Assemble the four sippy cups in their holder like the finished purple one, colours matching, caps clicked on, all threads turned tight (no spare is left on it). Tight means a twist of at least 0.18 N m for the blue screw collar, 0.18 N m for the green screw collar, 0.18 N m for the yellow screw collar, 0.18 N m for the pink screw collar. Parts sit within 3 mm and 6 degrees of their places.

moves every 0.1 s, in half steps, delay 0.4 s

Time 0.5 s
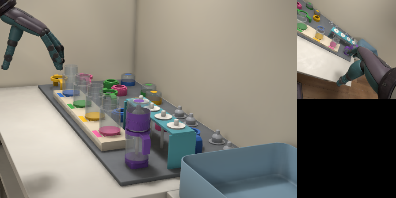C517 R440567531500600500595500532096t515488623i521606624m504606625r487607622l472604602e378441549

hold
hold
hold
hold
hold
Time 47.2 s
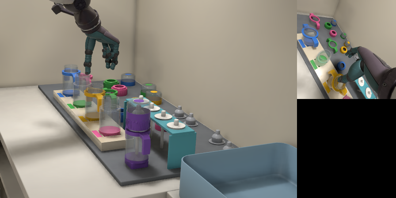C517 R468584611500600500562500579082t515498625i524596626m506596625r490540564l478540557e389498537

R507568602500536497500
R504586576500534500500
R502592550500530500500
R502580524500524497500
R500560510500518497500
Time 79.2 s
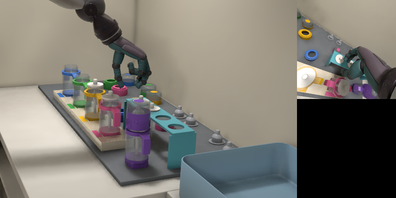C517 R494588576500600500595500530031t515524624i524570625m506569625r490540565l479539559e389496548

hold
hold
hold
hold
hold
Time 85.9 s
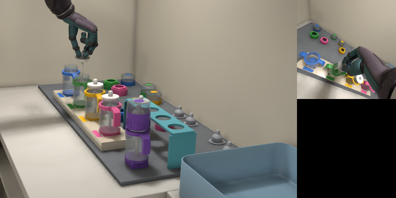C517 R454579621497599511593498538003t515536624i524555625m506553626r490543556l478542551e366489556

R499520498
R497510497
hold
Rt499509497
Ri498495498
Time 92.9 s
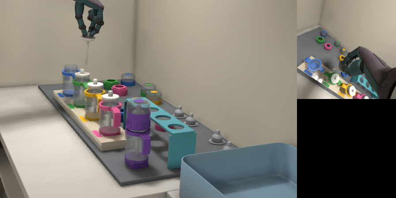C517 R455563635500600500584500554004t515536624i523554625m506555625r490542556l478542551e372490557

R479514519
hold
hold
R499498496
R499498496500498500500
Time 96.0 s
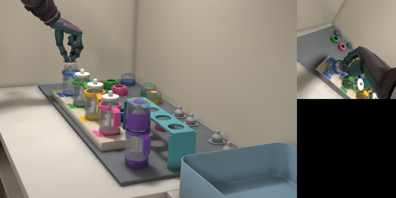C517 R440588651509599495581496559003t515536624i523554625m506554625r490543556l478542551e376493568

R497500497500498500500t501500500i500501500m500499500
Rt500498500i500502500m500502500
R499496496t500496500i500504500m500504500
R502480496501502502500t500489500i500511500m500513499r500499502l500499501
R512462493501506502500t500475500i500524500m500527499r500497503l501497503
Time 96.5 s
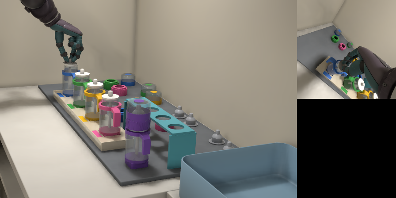C517 R440589651509599495581496559004t515536624i523554625m506554625r490543556l478542551e376493569

R540466486503512500500t500481500i500520501m500521500r500498506l501498505
R571486476503516500500t500489500i500513500m500512500r500499504
R601512465503522500500t500499500m500501500r500500503l500500502
R615528461504524502500r500500502l500501503
R623536458504526502500r500500502e571532518
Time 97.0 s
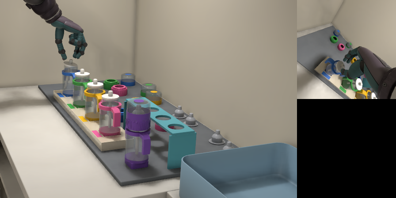C517 R441585650508600495582496558038t515520625i524571625m506574625r490541558l478540553e376493567

R625538458504526502500r500500502
R625536458504528502500r500500502l500500502
R623536458504528502500r500500502
R621538459504526502500r500500502
R624538457503526500500l501499501
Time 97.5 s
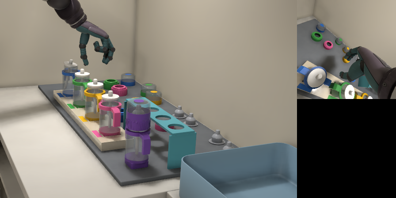C517 R465589643506600496590496542050t515515624i524579625m506579625r490541563l478540558e385496570

R624538460503526500500
R624538460503528500500
R624538460504528502500
R622538461504526502500
R615536461503524500500
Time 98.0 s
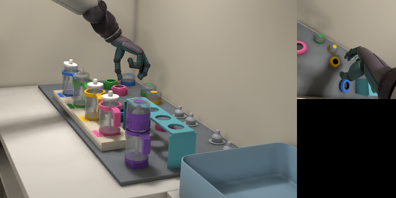C517 R493598634503600498597498522049t515515624i524579625m506579625r490540566l479539560e402507574

R603534466501522502500
R580528475501518502500
R556524481500514500500
R528514487502508499500
hold
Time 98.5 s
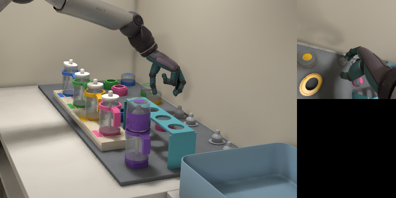C517 R521607626500600499600500502049t515515624i524579625m506579625r490540566l479539560e419525578

hold
hold
hold
hold
R500498500
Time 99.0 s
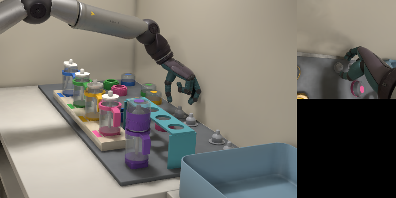C517 R530611623500600500600500494049t515515624i524579625m506579625r490540566l479539560e427539580

R498498501
hold
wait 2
R499522498t500505500i500495500m500495500
R499544498
R497558497e512526498
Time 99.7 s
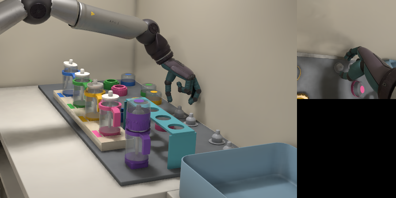C517 R530611623500600500600500494049t515515624i524579625m506579625r490540566l479539560e427539580

R499550498t499504500i500496500m500495500
R499530496t499504500i500496500
R499512498t500504500i500496500m500496500
Rt500505500i500496500m500495500
Rt500505500i500496500
R499498498t500505500i500496500m500496500
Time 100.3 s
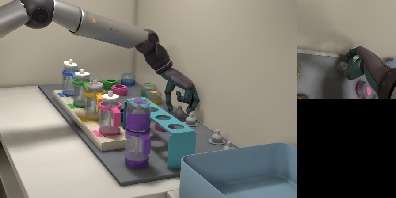C517 R530620623500600500600500494039t515519625i524574625m506574625r490540566l479539560e428542580

R499494498t500505500i500496500m500495500
R496474498500498500500t500502500i500496500
R488448497500494500500i500499500m501500500
R462422497500488500500t500507498i500499499m500499499r500500499l500500499
R435410496500484500500t501512497i499497499m500497498r500500497l500500497
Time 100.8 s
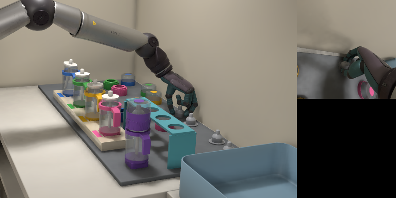C517 R531621623500600500600500494026t515526625i524567625m506567625r490540566l479539560e429543580

R408410497500482500500t501513497i499495499m500495498l501500497
R389422496500482500500t501511497r500500497
R379434497500480500500i499493498m500494498r500500497l501501497
R374444496500480500500
R372448497500480503500r500500497e415418458
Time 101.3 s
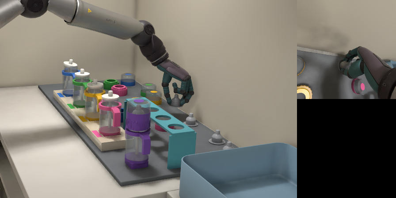C517 R525610623500600500600500500023t515528624i524567625m506566625r490540565l479539559e424532577

R371450499500482503500i499495499r500500497l500500498e415426458
R372450497500480503500e412434458
R371452496500480500500r500501497l500500498e406440460
R371452496500480500500
R372454497500482500500
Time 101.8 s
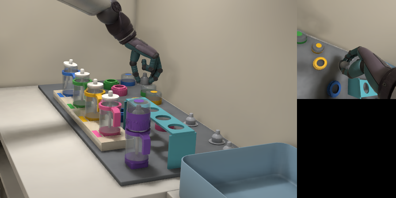C517 R499595622501600500599499515022t515528624i523566625m506565625r490540561l479540555e405507568

R381460498500482503500r499501499l500501499
R396474499500484503500
R426496498500488503500
R456516499r500502499l500501499
R480518498
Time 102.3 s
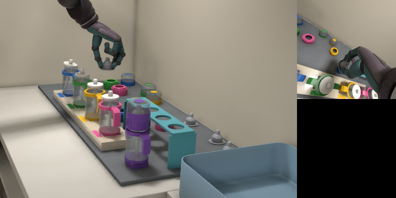C517 R470584622501600500595499530022t515529624i523566625m506565625r490541557l479540552e383494559

hold
R499502498
hold
hold
R496502495504498499500
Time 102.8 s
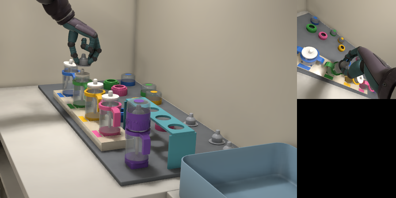C517 R454583622500600500593500537022t515529624i523566625m506565625r490543556l478542551e371490556

R493506495507498497500
R493516495
R495524497
R499524498
R499520498
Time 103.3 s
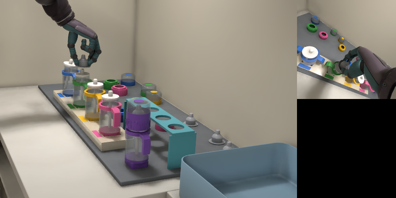C517 R454584622500600500593500538022t515529624i523566625m506565625r490543556l478542551e372490556

hold
hold
hold
Rt501508498i500495499m500496499
Rt500503500i500498500m500499500
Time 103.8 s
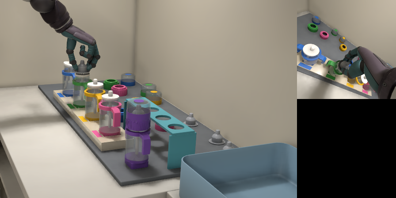C517 R453589622501600503592498538022t515529624i523566625m506565625r490543556l478542551e372490557

R500498497500498500500t500499500i500501500m500501500
R500494497t500497500i499503500m500503500
R500474497502502499500t500495500i500506500m500505500
R503452495502504499500t500486500i500513500m500513500r500498504l501498502
R523440484500506500500t500489500i500510500m500511500r500499503l501497503
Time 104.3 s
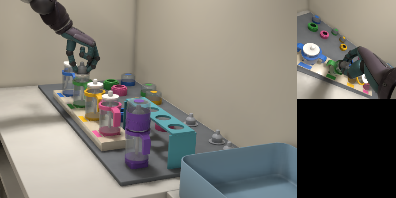C517 R453589622501600503592498538024t515528624i524566626m506566625r490543556l478542551e373491557

R550444473499508498500i500506500r500498507l500499504
R581468458499510498500r500500504l500499503
R601494447500512497500r500499503l500500502
R612518441500512497500r500500502l500500502
R613530440500512497500r500500502
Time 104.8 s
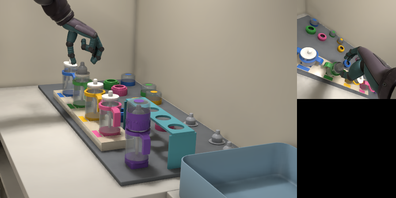C517 R456581620502600503593497536048t515516625i523579626m507578625r490542559l479539553e370490556

R612538441500512497500r500500502l500500502e585532494
R612540441499512496500r500500502
R610540442499512496500l501500502
R610540442499512496500r500499501
R610540442499512496500r500499501
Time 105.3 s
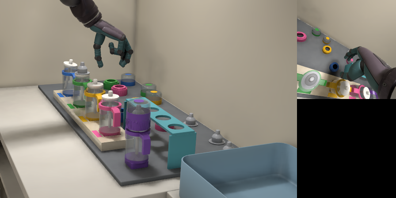C517 R479582609503600503596496528050t515514624i523579626m507579625r490541564l478540557e382493555

R610540442499512496500l500500501
R609540441499512496500
R610540442500512497500
R609540444502512496500
R609540444501512494500
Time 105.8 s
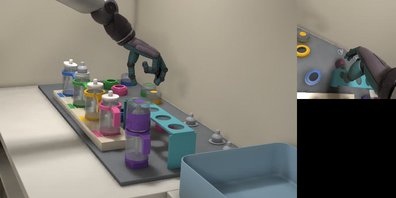C517 R505592596506600501598494519050t515514624i523579626m507579625r490540566l479539559e401503554

R610538442501512494500
R609538444499512496500
R602538449499512496500
R589536454499510496500
R569530465500508497500
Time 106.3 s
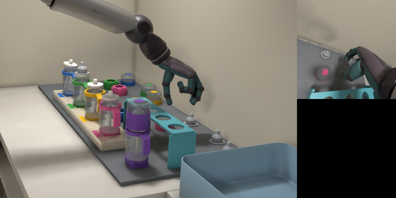C517 R531601583508600501599492510050t515514624i523579626m507579625r490540566l478539559e419518552

R547524475500506497500
R526514487
hold
hold
hold
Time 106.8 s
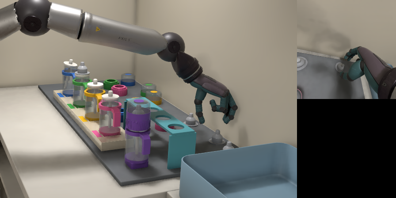C517 R552610573509600500600491502050t515514624i523579626m507579625r490540566l478539560e433541552

hold
R497522500t500505500i500495500m500495500
R497544500
R497556500t500505500i500494500m500495500
R497548500t500504500i500494500m500495500
R497528500t500504500i500494500m500495500
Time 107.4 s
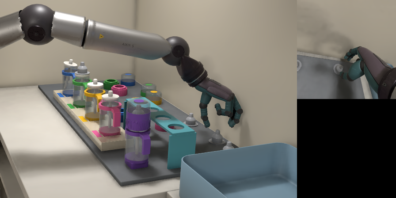C517 R554611572510599500599490501050t515514624i523579626m507579625r490540566l478539560e435547552

Rt500504500i500494500m500495500
Rt500504500i500494500m500495500
Rt500505500i500494500m500495500
Rt500505500i500494500m500495500
Rt500505500m500495500
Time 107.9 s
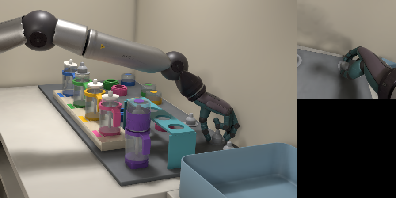C517 R554621572510599500599490501034t515521624i523569626m506571625r490540566l478539560e436551553

Rt501500500i500499499m500495500
R497494500t501503499i500496499m500499499
R494474499t501508498i499494498m500498498r500500499l500500499e498490491
R489448499t501513497i499493498m500497498r500500497l501500497
R469418497t501515497i499492498m500496499
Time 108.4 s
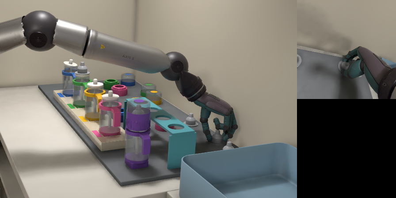C517 R554621572510599500599490501025t515525625i524564626m506564626r490540566l478539560e436551553

R445402495r500500497
R420400493r500500497l501500498
R400412490m499495498l500500498
R386428489
R378438488r500500497l500500498
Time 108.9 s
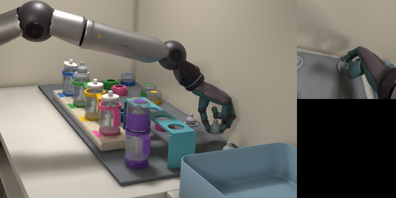C517 R551611571511599500599489501022t515526624i524563626m507563625r490540563l479539557e434545551

R372446487
R370452489r500501497l500501498
R370456489
R370458489
R370458489r499501498l500501498
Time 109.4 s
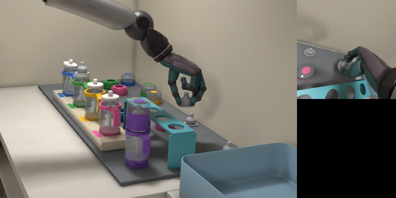C517 R528594569511599500599489501022t514526625i525563626m506563625r490540560l479539554e416516547

R370462489
R380468488
R394480490i498491497m500496499r500502499
R425502493
R456520497
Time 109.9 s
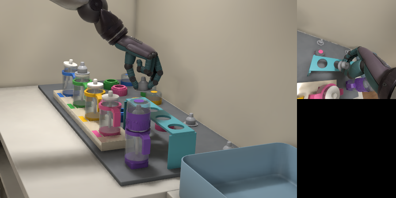C517 R498584566511599500599489501022t514526625i525563626m506563625r490541557l478541552e391497547

R480520498
R494510499
hold
hold
R499502498506500508500
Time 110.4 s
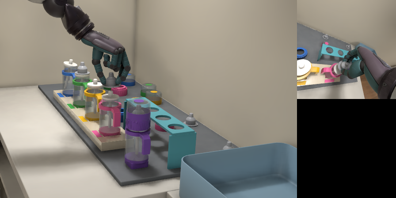C517 R480583565511599500599489501022t514526625i524563626m506563625r490543556l478541551e372490548

R500508497512500511500e517508471
R502518496512500511500
R500524497
R498524501
R497518500
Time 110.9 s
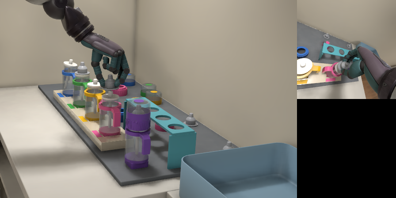C517 R480584565508600502600492501022t514526625i524563626m506563625r490543556l478541551e372490548

R497510500
hold
hold
hold
R499498498499498498500t501506499i499496499m500498499
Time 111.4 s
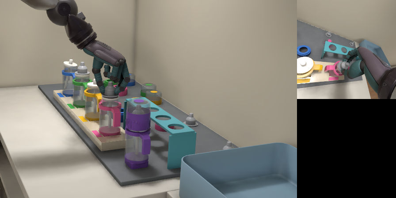C517 R480589565504600505600496500022t514526625i524563626m506563625r490543556l478541551e376492544

Rt501500500i500499500m500499500
Rt500498500i500502500m500502500
R499496498t500496500i500504500m500505500
R499476498t500491500i500513500m500512500r500499502l500499501
R499454498500502500500t500487499i500516499m500516500r500497503l501498505
R502434499t501492499i500512499m500511500r500498506l500499504
R509432498t501497500i499505500r500499504l500499503
